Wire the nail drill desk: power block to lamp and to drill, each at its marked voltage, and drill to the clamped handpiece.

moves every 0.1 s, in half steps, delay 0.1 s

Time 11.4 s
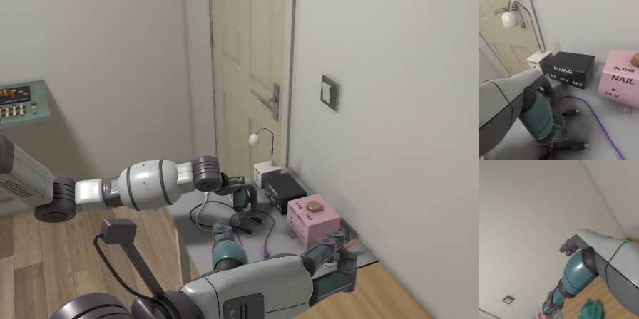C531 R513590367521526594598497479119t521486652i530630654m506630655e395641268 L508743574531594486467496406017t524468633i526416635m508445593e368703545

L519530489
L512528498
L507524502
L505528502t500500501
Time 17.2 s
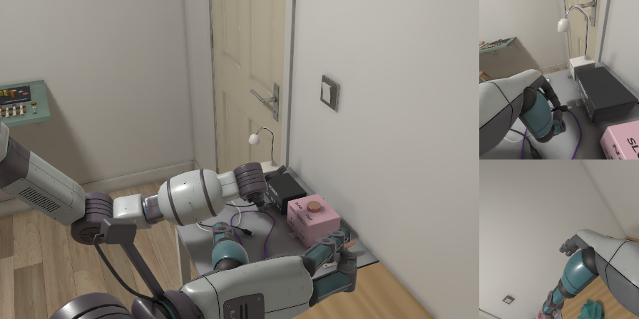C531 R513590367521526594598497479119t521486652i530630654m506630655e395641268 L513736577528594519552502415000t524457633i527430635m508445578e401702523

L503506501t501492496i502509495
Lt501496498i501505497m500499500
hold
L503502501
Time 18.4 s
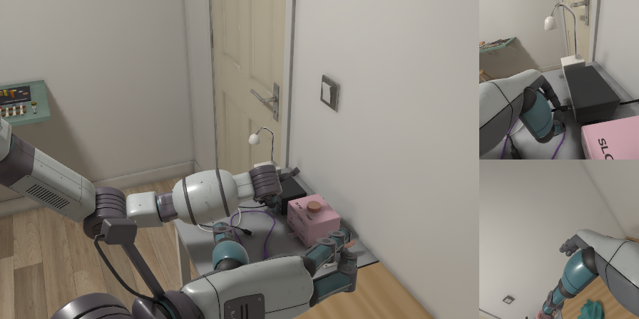C531 R513590367521526594598497479119t521486652i530630654m506630655e395641268 L522737579527594520552503415001t524458633i527430635m508444578e409698522

L503500501
L503502503
hold
L502498499
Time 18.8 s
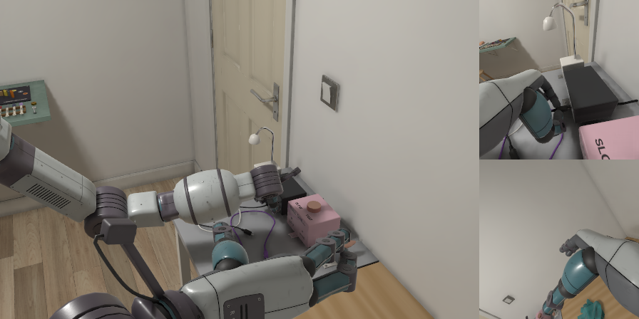C531 R513590367521526594598497479119t521486652i530630654m506630655e395641268 L522737579528594520552503415001t524458633i527430635m508444578e409698522

L503500501
L503502503
L503502501
L504498501500498500500t501494498
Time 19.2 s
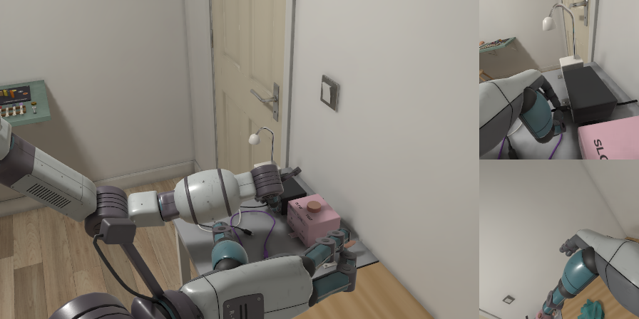C531 R513590367521526594598497479119t521486652i530630654m506630655e395641268 L523737580528594520552503415001t524458633i527430635m508444578e410698522

Lt501493497i501507497
L504502501500498500500t502492497i502508496
Lt502490497i502509496
Lt502489496i502510495
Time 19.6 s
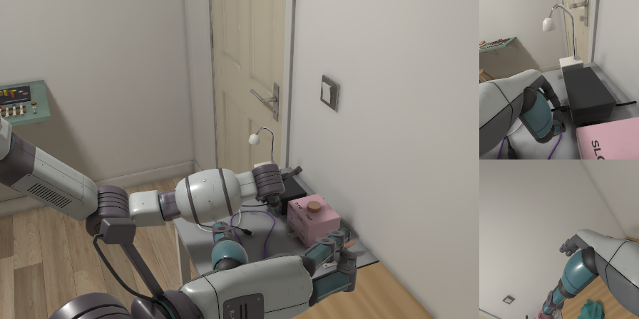C531 R513590367521526594598497479119t521486652i530630654m506630655e395641268 L523737580528594520553503415001t524458632i527430635m508444578e411697522

Lt503489495i502511494
Lt503489495
hold
hold
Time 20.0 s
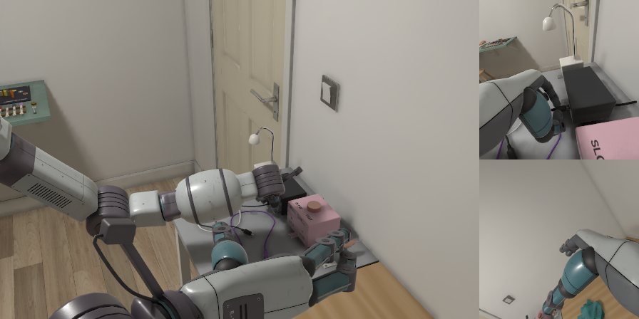C531 R513590367521526594598497479119t521486652i530630654m506630655e395641268 L523737580528594520553503415000t524457632i529430635m508444578e411697522

hold
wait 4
L503500501500498500500
L505500502500494500500t504483491i502517489m500501501
L510500503500492500500t505476487i504523485
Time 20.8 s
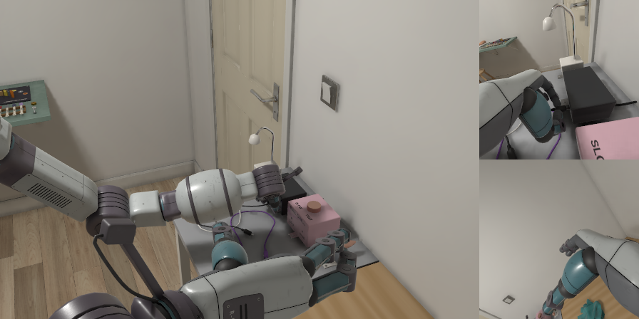C531 R513590367521526594598497479119t521486652i530630654m506630655e395641268 L523737580528594521554503416000t524457632i529430635m508444578e412697521

L511500502500490500500
L512500504500488500500t506475487i504523485
L513500506i505523485
L513500508498496501500
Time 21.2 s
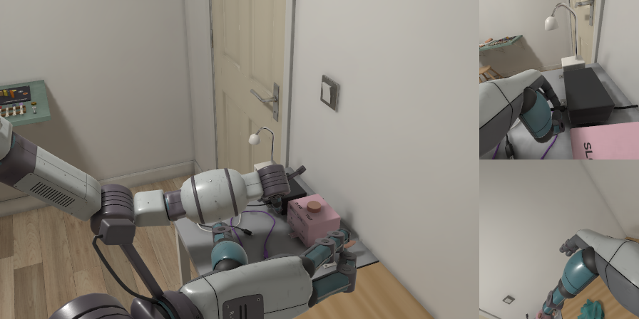C531 R513590367521526594598497479119t521486652i530630654m506630655e395641268 L525737580526594522559503419000t522457632i527431635m508445579e415695520

L515500507
L515500507
L511500507500506500500
L509498507502512499500
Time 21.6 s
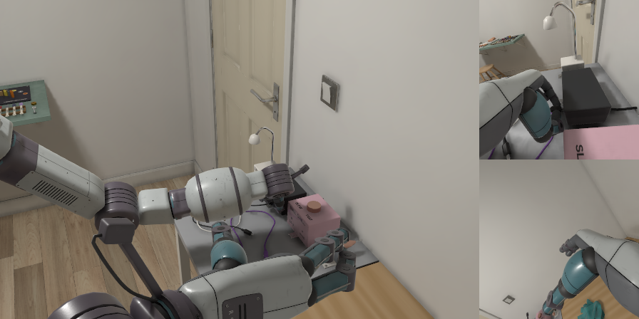C531 R513590367521526594598497479119t521486652i530630654m506630655e395641268 L527737581525594522560502420000t520456632i527430635m508445579e418693520

L506498506502510499500
L508498504500506500500t510476486m500499499
hold
hold
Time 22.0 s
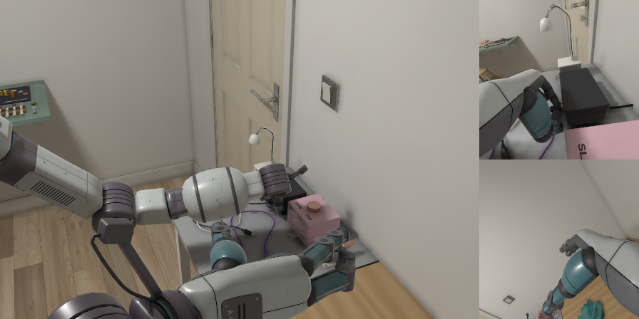C531 R512590367521526594598497479119t521486652i530630654m506630655e395641268 L526737581527594521555503417000t521456633i527430635m508444579e415694521

hold
L503500501t508477487i505521486
L500500500t504489495i502510495
L500500500t499500500i500501500
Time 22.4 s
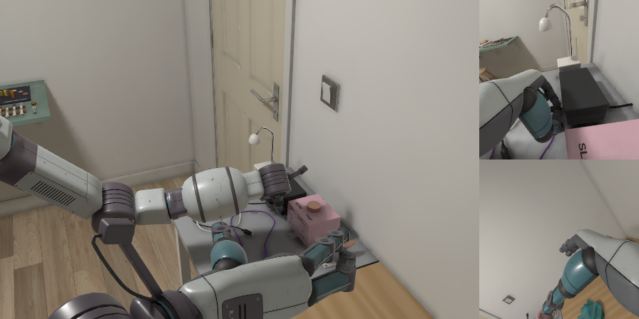C531 R513590367521526594598497479119t521486652i530630654m506630655e395641268 L526737581527594521555503417000t522457633i527430635m508444578e415694521

Lt499501500i500499500
hold
L500502500t500501499i500500499
L492504496499504498500t501502499i500499499
